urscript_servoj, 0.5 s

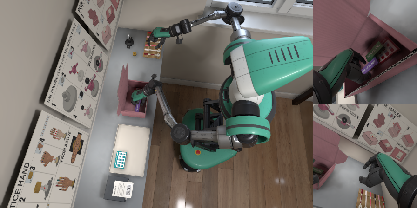R joints 32 83 -17 128 53 -53 56, 523 -288 269, 35 15 -92, 94 -7 35, 17, tips 15 24 124, 15 69 126, 6 43 75, -10 40 66, -22 39 60. L joints 74 6 -85 71 27 -85 62, 581 -10 31, -1 33 -94, -100 0 1, 20, tips 15 -23 124, 15 -71 126, 6 -44 73, -10 -41 64, -22 -39 57. Torso joints 244. Base. Camera 439 517 1324, 2 -38 -92, -99 -12 3
servoj([0.5530, 1.4566, -0.2973, 2.2269, 0.9242, -0.9260, 0.9739]) # right
rq_move(210) # right
set_thumb([0.015, 0.024, 0.124]) # right
set_index([0.015, 0.069, 0.126]) # right
set_middle([0.006, 0.043, 0.075]) # right
set_ring([-0.010, 0.040, 0.066]) # right
set_little([-0.022, 0.039, 0.060]) # right
servoj([1.2842, 0.1052, -1.4912, 1.2324, 0.4660, -1.4787, 1.0878]) # left
rq_move(202) # left
set_thumb([0.015, -0.023, 0.124]) # left
set_index([0.015, -0.071, 0.126]) # left
set_middle([0.006, -0.044, 0.073]) # left
set_ring([-0.010, -0.041, 0.064]) # left
set_little([-0.022, -0.039, 0.057]) # left
set_torso([0.244])
set_base([0.000, 0.000, 0.0000])

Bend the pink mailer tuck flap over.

servoj([0.7012, 1.2611, -0.3536, 2.2285, 0.8492, -1.1189, 0.9242]) # right
rq_move(255) # right
set_thumb([0.015, 0.034, 0.122]) # right
set_index([0.016, 0.059, 0.123]) # right
set_middle([0.006, 0.043, 0.073]) # right
set_ring([-0.010, 0.040, 0.065]) # right
set_little([-0.021, 0.039, 0.059]) # right
servoj([1.3306, 0.1873, -1.4379, 1.3599, 0.5356, -1.4889, 1.1023]) # left
set_thumb([0.015, -0.022, 0.124]) # left
set_index([0.015, -0.072, 0.126]) # left
set_ring([-0.010, -0.040, 0.066]) # left
set_little([-0.022, -0.039, 0.059]) # left
set_torso([0.243])
